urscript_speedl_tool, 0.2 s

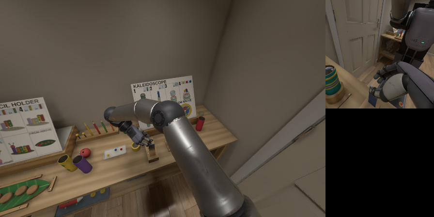R -67 451 317, 55 78 29, 46 1 -89, 18, tips 12 24 104, 20 54 106, 5 55 105, -9 34 55. Base. Head -19 39. Camera 638, 0 64 77, 100 0 0

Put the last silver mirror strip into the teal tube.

speedl(in_tool([-0.079, 0.006, -0.031, -0.27, -0.02, 0.30]), a=5)
rq_move(199)
set_thumb([0.000, 0.000, 0.000])
set_index([0.000, 0.000, 0.000])
set_middle([0.000, 0.000, 0.000])
set_ring([0.000, 0.000, 0.000])
set_base([0.000, 0.000, 0.00])
set_head([0.00, 0.00])
